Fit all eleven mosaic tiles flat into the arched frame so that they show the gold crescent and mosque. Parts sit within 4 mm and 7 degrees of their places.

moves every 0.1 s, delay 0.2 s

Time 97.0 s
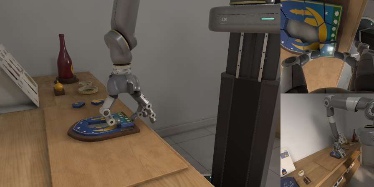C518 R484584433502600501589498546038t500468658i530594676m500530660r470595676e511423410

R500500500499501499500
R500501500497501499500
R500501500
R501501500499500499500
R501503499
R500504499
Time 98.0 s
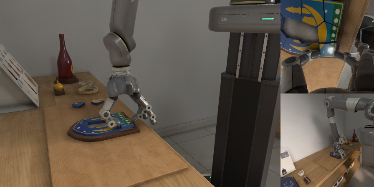C518 R484586433504600498589497545038t500468658i530594676m500530660r470595676e509425412

hold
hold
hold
R500498500
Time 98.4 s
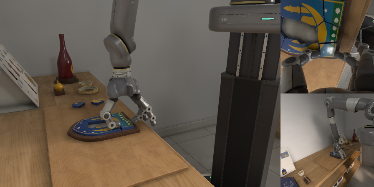C518 R484587433504600498589498545038t500469658i530594676m500530660r470595676e509425413

R500496500
R501495500
R501495500
R500495500
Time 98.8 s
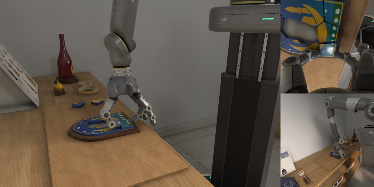C518 R484586433504600498589498545038t500469658i530594676m500530660r470595676e509425413

R500496500
hold
hold
hold
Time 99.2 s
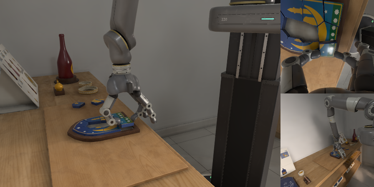C518 R484584433504600498589497545038t500469658i530594676m500530660r470595676e510423412

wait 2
R500500500498500500500
R499501500497501499500
R499502501
R500502500499500499500
R500503499
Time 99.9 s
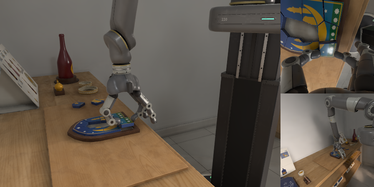C518 R484584433505600496590498544038t500469658i530594676m500530660r470595676e509423414

R500504500
R500504500
R500503500
R500502500
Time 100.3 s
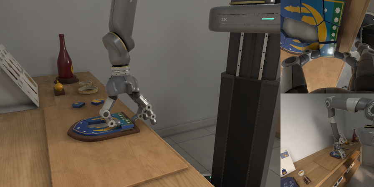C518 R484586433505600495590497544038t500469658i530594676m500530660r470595676e508425415

R500501500
hold
hold
hold
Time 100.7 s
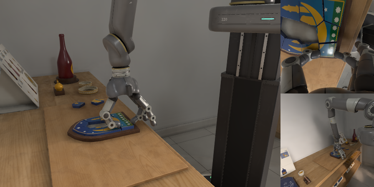C518 R484587433505600495590498544038t500469658i530594676m500530660r470595676e508425415

R500501500t500503499m500495498
Rt500501500m500499500
Rt500498500m500502500
Rt500497500m500503500
hold
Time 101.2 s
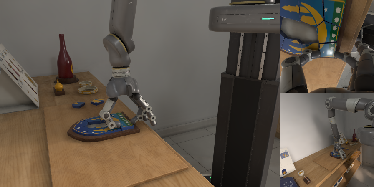C518 R484587433505600495590498544039t500469658i530594676m500531661r470595676e508425415

Ri500502499m500501500r500502499
Rt500498501i500504498r500504498
Rt500498501
hold
Rt500497501
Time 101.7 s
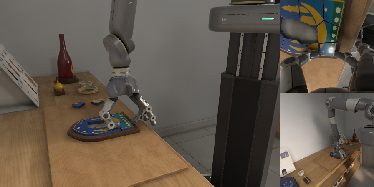C518 R484587433505600495590498544043t500467658i530596675m500533661r470596675e508425415

hold
R500499500
R500496500
R500491501500499500500t500499500i500504499r500503499
R499485502500498500500t500501500i500515492r500513493
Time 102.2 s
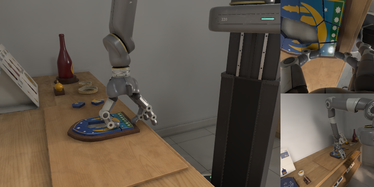C518 R484587433505600495590498544045t500464659i530598674m500533661r470599674e508425415

R494484507500493500500t500501499i500516491r500516490
R487487514500485500500i500516490r500516489
R477492524500476500500t500501499i500513491r500514490
R469497533501467500500t500501500i500510492
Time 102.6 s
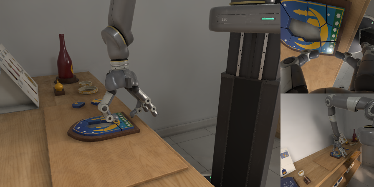C518 R482580435505600495585498552045t500465658i530612667m500533661r470611667e510421415

R465499538501461501500i500506495r500507495
R462500540501458501500
R462500542500458501500i500504496
R462500541500458502500i500502498
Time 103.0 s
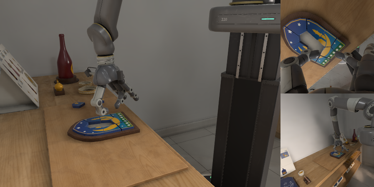C518 R466579453506600500539497592044t500466658i530623659m500533661r470624657e504424427

R461499541500458502500r500501499
R462500541500458502500i500503497
R462500542500458502500
R462499542499458502500r500502498
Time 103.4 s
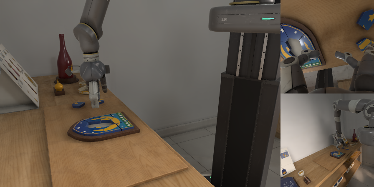C518 R451579469503600503481498598044t500466658i530622659m500533661r470623658e499427440

R463501540499459502500
R466505538499462502500
R472509531499468502500
R479512523499477501500
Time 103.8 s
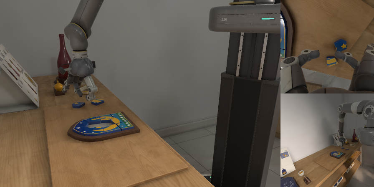C518 R434580488500600503425498566044t500466658i530622659m500533661r470623659e496435460

R488512513499487501500
R495509504500495501500
R499504500
R500501499
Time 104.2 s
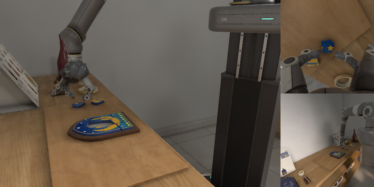C518 R426585497499600501409498541044t500466658i530622659m500533661r470623659e495446472

hold
hold
hold
hold
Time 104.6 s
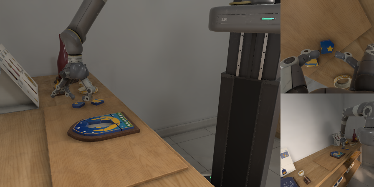C518 R426585497498600501409498541044t500466658i530622659m500533661r470623659e494447472

R500502499
R500505499
R500507499
R500508500
R500507500
R500506500
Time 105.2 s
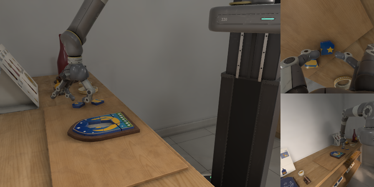C518 R426588496498600501409498541044t500466658i530622659m500533661r470623659e494450472

R500504500
R501503500
hold
hold
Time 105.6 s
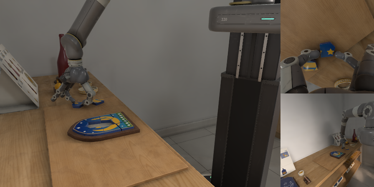C518 R426590496498600501409498541044t500466658i530622659m500533661r470623659e494451473

hold
Rt500506500i500502498m500494500r500502498
hold
hold
Rt500501500i500503497
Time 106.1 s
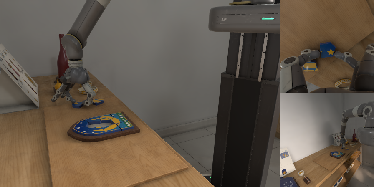C518 R426590496498600501409498541037t500469658i530622660m500529661r470622659e494451473

Rt500500499i500503498m500496498r500502498
Rt500502498i500499500m500494497r500499501
Ri500498502r500497502
Rt500503499i500494505r500497503
Rt500504499i500492506m500494498r500496503
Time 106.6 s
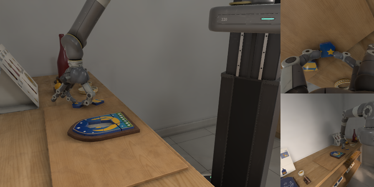C518 R426590496498600501409497541035t500469658i530622660m500528660r470621660e494451473

Ri500492506m500493498r500493506
Rt500505498i500493505r500492506
Ri500506496m500492497r500504497
Ri500506496r500503497
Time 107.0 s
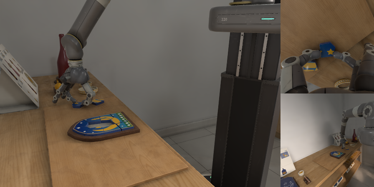C518 R426590496498600501409498541035t500469658i530613666m500528660r470615665e494451473

Rr500503498
Ri500502498r500502498
Ri500502498r500505496
Rr500502498
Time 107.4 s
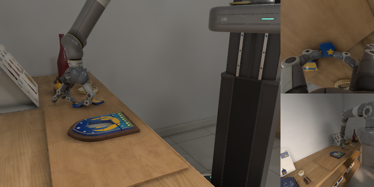C518 R426590496498600501409497541035t500469658i530618663m500528660r470616664e494451473

hold
hold
hold
hold
R500496500
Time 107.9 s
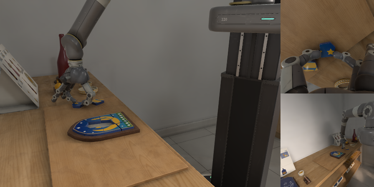C518 R426590496498600501409497541035t500469658i530620661m500528660r470616665e494451473

R500492500
R500485500
R501481499
R503479494500499500500
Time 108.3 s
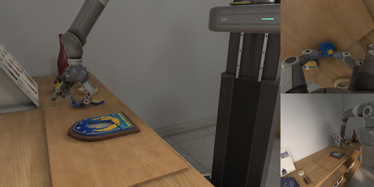C518 R426587496498600501409497541035t500469658i530620661m500528660r470616665e494448472

R507482487500497500500
R512489474500494500500e504478492
R519495463500492499500
R524498454500489499500
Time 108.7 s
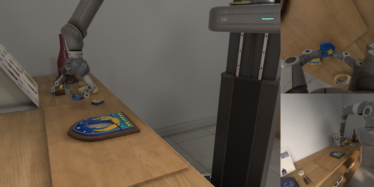C518 R428580492497600501407497537035t500469658i530620661m500528660r470616665e495441471

R526499448500487500500
R528500446500487500500
R528500446500488499500
R527500446500488499500
